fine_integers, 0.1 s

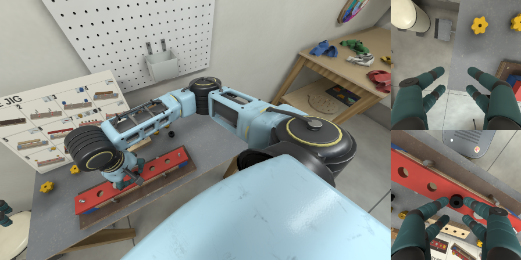R 356 23 116, 11 -2 -99, -30 95 -5, 23, tips 19 -19 131, 19 20 131, -19 20 131, -19 -20 131. L 465 373 121, 0 0 -100, -5 -100 0, 38, tips 19 27 131, 19 -27 131, -19 -27 131, -19 27 131. Base. Camera 108 -44 577, 43 -37 -82, -64 -76 0
35608,2328,11603,-4717,30006,-599,2292,1882,-1939,13104,1857,1973,13069,-1857,1962,13097,-1857,-1965,13127,46459,37255,12070,31392,-770,-19,3819,1858,2736,13094,1857,-2703,13120,-1857,-2674,13090,-1857,2701,13102,0,0,0

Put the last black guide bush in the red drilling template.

35909,1736,12054,-5112,29948,-591,3299,1882,-2739,13104,1857,2673,13069,-1857,2662,13097,-1857,-2665,13127,46436,37229,12086,31394,-770,-18,3138,1858,2236,13094,1857,-2203,13120,-1857,-2174,13090,-1857,2201,13102,5,3,1
